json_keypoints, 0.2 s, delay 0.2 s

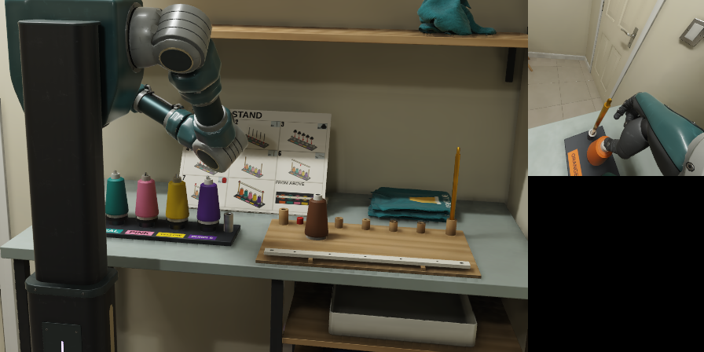R 451 211 188, -17 20 -97, 70 71 2, 25, tips 15 19 124, 15 73 125, 7 44 67, -10 41 60, -22 41 54. Base. Camera -1196 -501 602, 96 14 -26, 15 -99 2
{"arm": {"points": [471.6, 186.8, 303.4, 435.5, 194.6, 187.0, 467.0, 226.7, 188.1], "thumb": [15.1, 18.7, 124.4], "index": [14.9, 73.1, 125.5], "middle": [6.8, 44.0, 67.3], "ring": [-10.0, 41.3, 59.5], "little": [-21.8, 40.6, 54.2]}, "base": [0.0, 0.0, 0.000]}

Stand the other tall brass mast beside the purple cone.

{"arm": {"points": [467.0, 89.6, 327.8, 431.0, 99.8, 210.7, 475.8, 129.3, 211.8], "thumb": [15.4, 13.1, 124.3], "index": [14.5, 79.7, 125.3], "middle": [5.8, 44.1, 73.3], "ring": [-10.0, 40.8, 63.8], "little": [-21.5, 39.8, 58.2]}}
